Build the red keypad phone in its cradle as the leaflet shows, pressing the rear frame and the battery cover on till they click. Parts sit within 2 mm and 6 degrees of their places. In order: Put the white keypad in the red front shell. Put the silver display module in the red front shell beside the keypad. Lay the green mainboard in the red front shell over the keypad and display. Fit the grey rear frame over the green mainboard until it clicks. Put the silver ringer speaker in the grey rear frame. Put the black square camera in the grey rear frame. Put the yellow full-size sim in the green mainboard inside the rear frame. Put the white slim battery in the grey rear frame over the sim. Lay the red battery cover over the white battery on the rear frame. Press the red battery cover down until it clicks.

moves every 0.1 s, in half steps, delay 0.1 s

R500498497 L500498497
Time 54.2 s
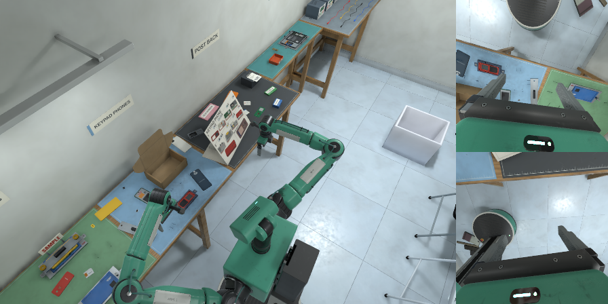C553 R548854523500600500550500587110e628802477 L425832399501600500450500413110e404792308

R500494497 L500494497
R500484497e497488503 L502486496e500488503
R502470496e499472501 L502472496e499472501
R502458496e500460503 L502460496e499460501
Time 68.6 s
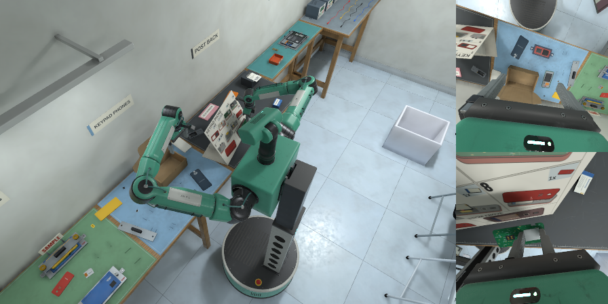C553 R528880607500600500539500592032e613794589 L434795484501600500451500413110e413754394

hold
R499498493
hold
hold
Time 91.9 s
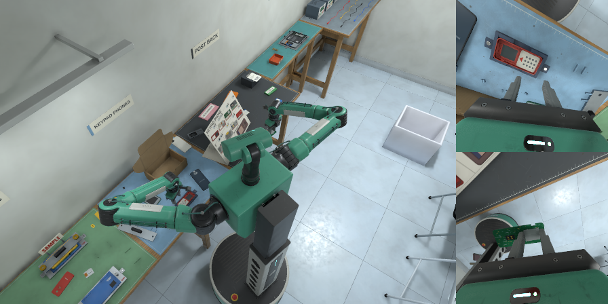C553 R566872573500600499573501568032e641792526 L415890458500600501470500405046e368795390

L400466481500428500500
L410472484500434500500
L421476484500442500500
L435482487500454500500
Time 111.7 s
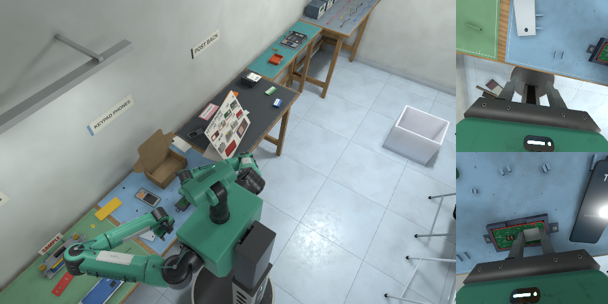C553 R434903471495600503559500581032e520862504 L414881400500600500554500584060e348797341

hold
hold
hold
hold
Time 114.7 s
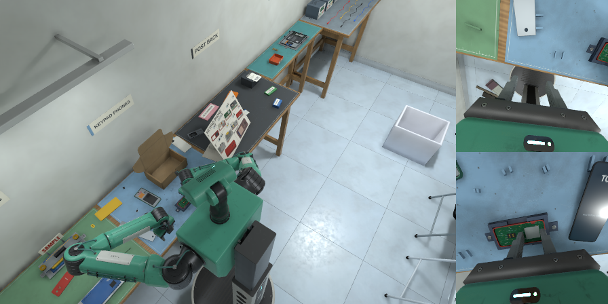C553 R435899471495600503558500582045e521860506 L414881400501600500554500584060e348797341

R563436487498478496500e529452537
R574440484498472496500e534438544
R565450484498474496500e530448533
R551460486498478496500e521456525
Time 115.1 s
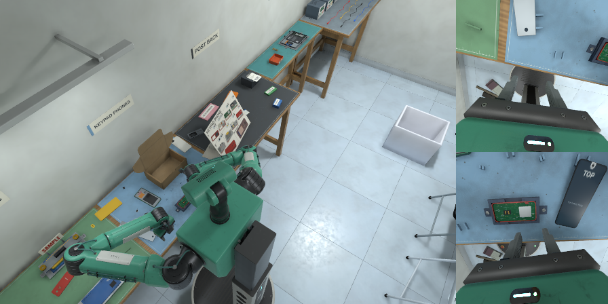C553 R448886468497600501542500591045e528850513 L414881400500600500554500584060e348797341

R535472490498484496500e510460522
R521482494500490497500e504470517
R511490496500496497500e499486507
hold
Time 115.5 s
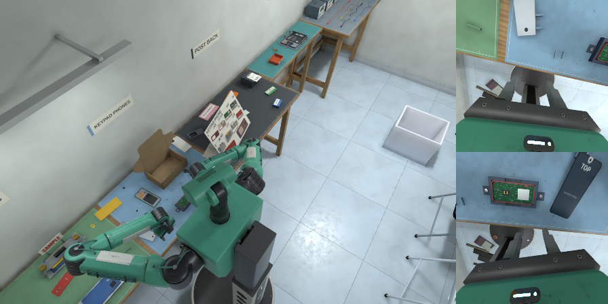C553 R455881466499600500533500594045e530843517 L414881400500600500554500584060e348797341

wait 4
R500498497
hold
R500500497
hold
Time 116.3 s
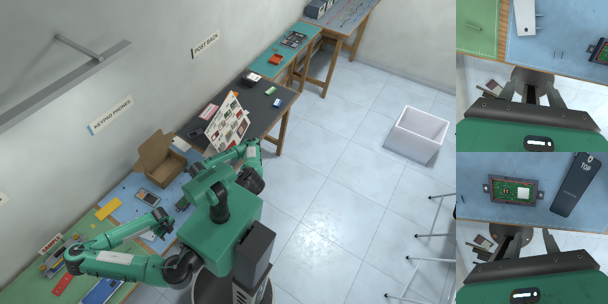C553 R455881466500600500533500594045e529843517 L414881400500600500554500584060e348797341

hold
hold
B501493496
B502482489
L503498503 B504468481
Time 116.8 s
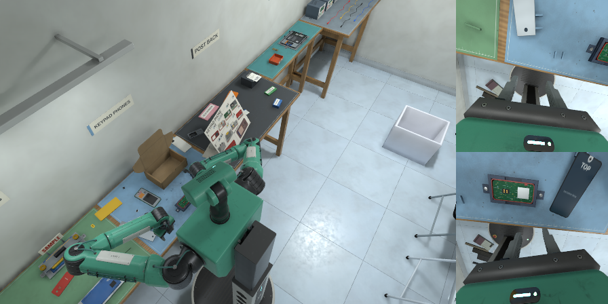C553 R456881467500600501534499594045e533844519 L415881402501600501555499584060e349797346

R506500508 L506498508499500502500 B505456474
B506447468
B506441463
B506439462
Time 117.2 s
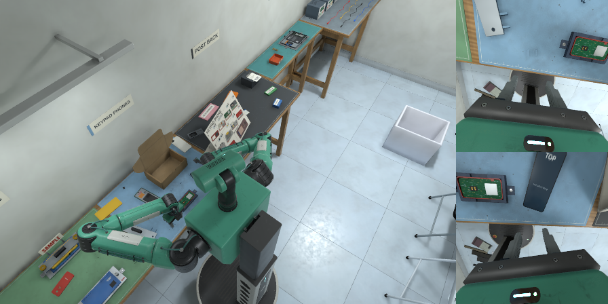C553 R475881488500600500542500591045e558843534 L428881427500600500562500579060e359797379

B506438462
B506439463
B505445466
B505453471
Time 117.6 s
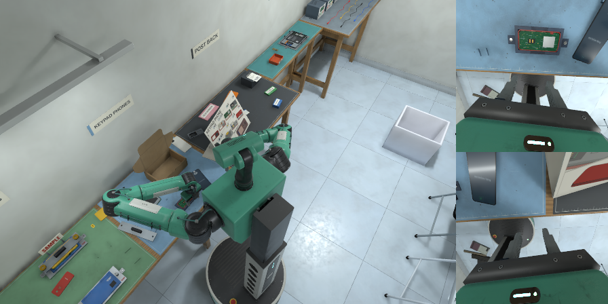C553 R503881512500600500551500586045e589843548 L450881456500600500570500571060e375797415

B504464478
B503476485
B501489493
B502493495
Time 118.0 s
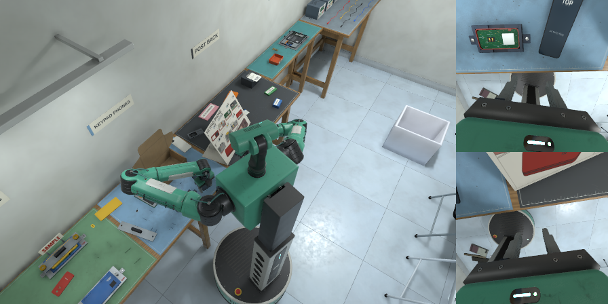C553 R518881524499600500556500583045e602844553 L462881471500600500574500567060e382797430

B506486491
B511473483
B516460476
B519451470
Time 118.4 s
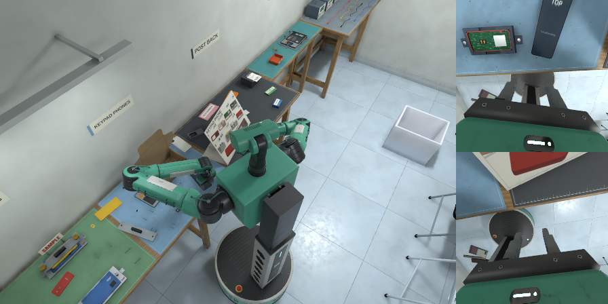C553 R525880531500600501559499580045e616843560 L467881480501600501577499564060e389797448

B521445466
B521443464
B522442464
B521443464
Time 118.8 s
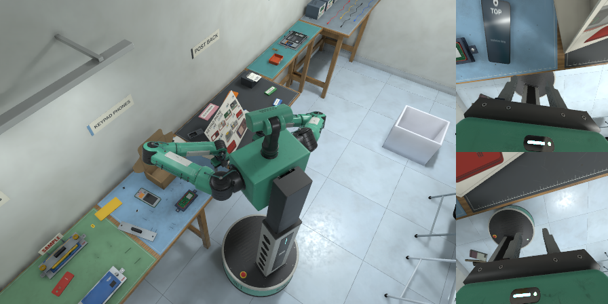C553 R552881554500600500567500574045e644843573 L489881510500600500583500556060e407797486

B520447467
B518454471
B514463477
B510474483
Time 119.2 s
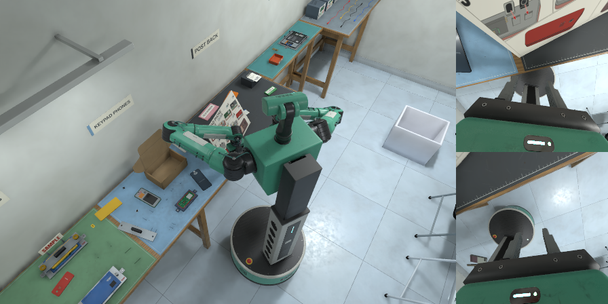C553 R578881572500600500574500567045e669844581 L511881534500600500588500548060e425797515

B506486490
hold
hold
hold
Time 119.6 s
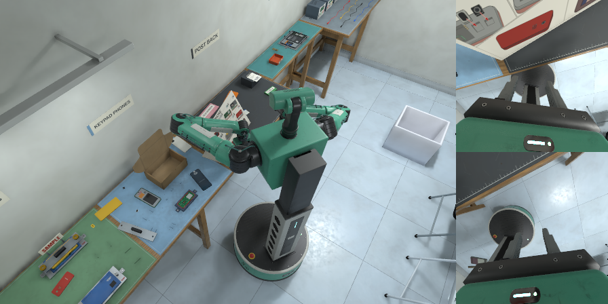C553 R583881575500600500576500565045e673844582 L515881539500600500589500546060e428797520

hold
hold
R502500500
hold
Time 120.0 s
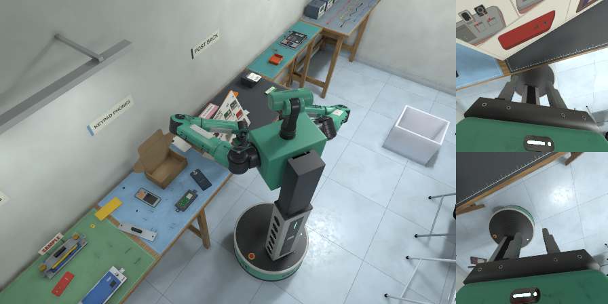C553 R584881575500600500576500565045e673843582 L516881539500600500589500546060e429797520

hold
R490500510 L494484501
R480502531 L486464508500498500500
R467504557 L474440520500496500500
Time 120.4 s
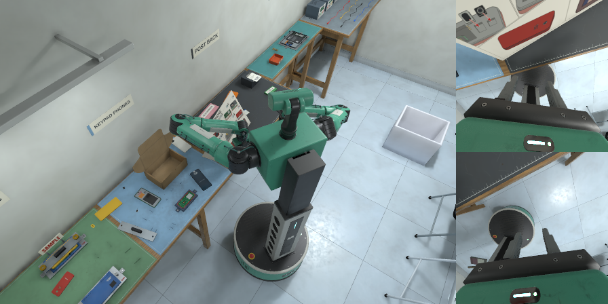C553 R582881577500600500576500565045e671844583 L515878539500600500589500546060e427795519

R456508577 L464424532500492500500
R448510598 L455410545500488500500e481440460
R444510608 L450404554500482500500e481440458
R443510612 L446404564500476500500e486448463
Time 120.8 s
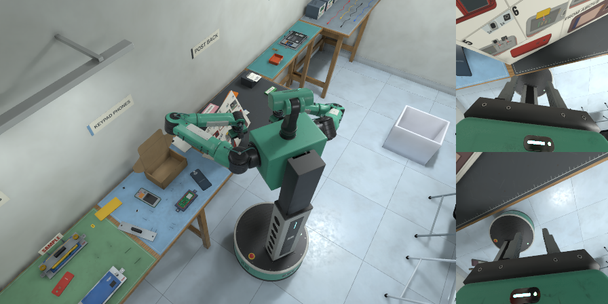C553 R574883593500600500576500565045e664845587 L508864546500600500586500551060e424786513

R443512612 L445410567500470500500
R442512611 L442416573500464500500
R438512609500498500500 L439424579500458500500
R434512606 L432436583500450500500
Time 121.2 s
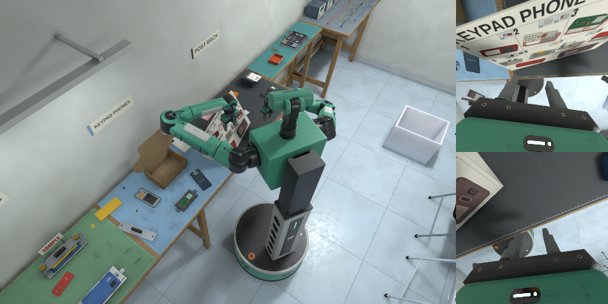C553 R562886618500600500576500565045e650844593 L496845561501600500573500568060e422776506

R431512603 L428448585500444500500e509478506
R426512598 L420462581500436502500
R421512591 L411474580502432502500
R416514574 L402498572502430500500
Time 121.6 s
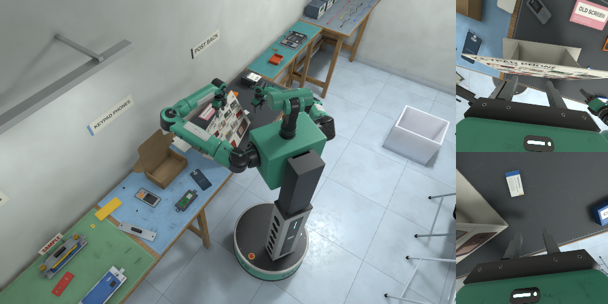C553 R545889643500600499575501566045e622840600 L478833583500600499533500595060e423772507

R415518554 L397518563502428500500
R430524528 L398538549500434502500
R450530507 L400556539500440502500
R474528499 L410578527502448502500
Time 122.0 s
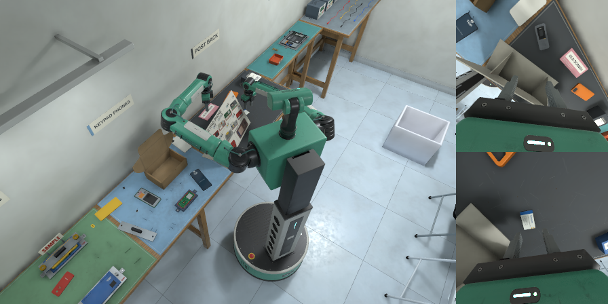C553 R529894654500600500576500566045e602837599 L456838596501600499482501598060e423776508

R492522497 L422592519502460502500e498544512
R500512498 L437606511502470502500e500548514
L450616505502476500500e501558518
L467620500500486500500e503564517
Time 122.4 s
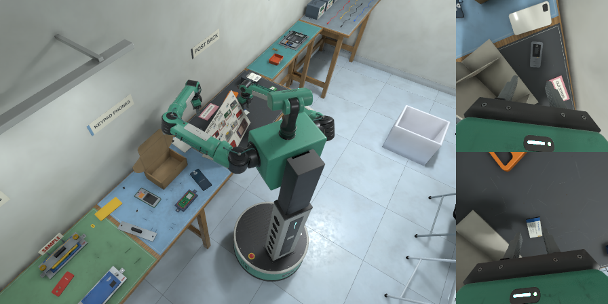C553 R526899654500600500575500566045e601838598 L440858600501600500455500589060e422786510

L478622498500492502500e508562522
L488614500502494502500
L496600499
L501582496
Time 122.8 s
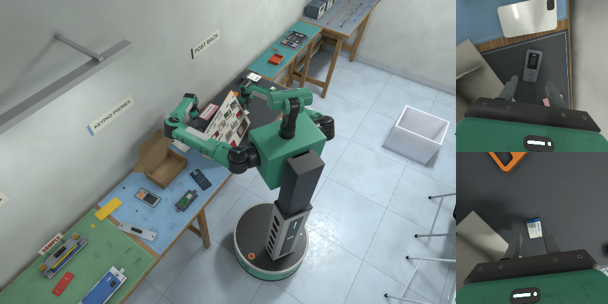C553 R526899654500600501575500566045e601838598 L434884601500600500449500586060e423798513

L503564496
L502542498
L502524498
L500510498
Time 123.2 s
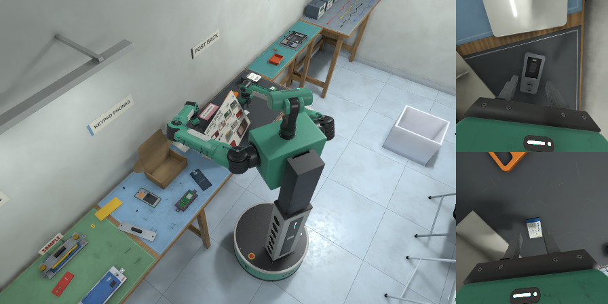C553 R526899654500600500575500566045e601838598 L434897601500600500449500586060e425804514

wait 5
L502498498
hold
hold
hold
hold
R504496499 L506496499
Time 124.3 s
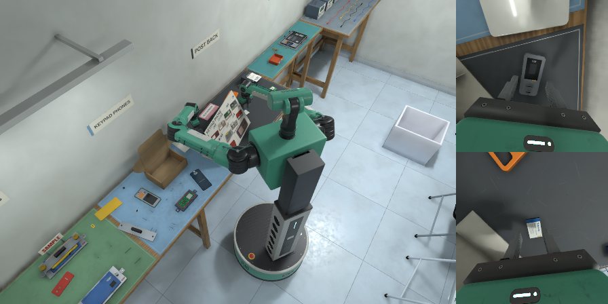C553 R526899654500600500575500566045e601838598 L434898601500600500449500586060e425805515

R506496499
L504496501
hold
hold
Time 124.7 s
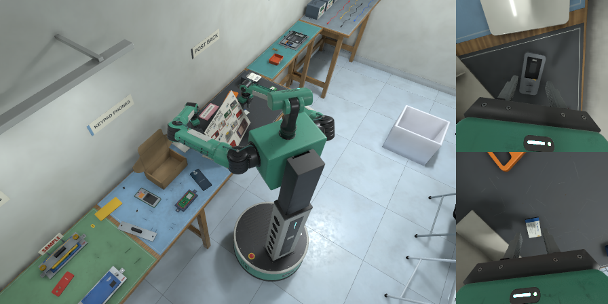C553 R527898654500600501575500566045e601838598 L435898601500600500449500586060e425805515

L504514499
L506528499
L504536499
L504534499
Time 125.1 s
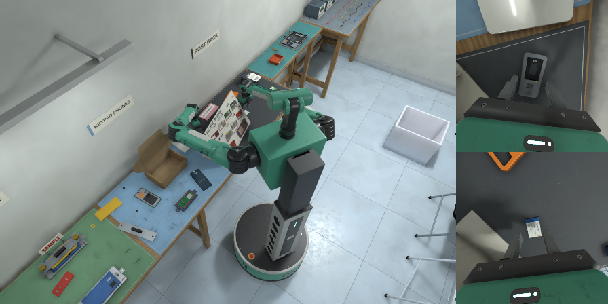C553 R527898654500600500575500566045e601838598 L435903601500600500449500586060e426808516

L502526498
L502516498500500500500
hold
L502500498
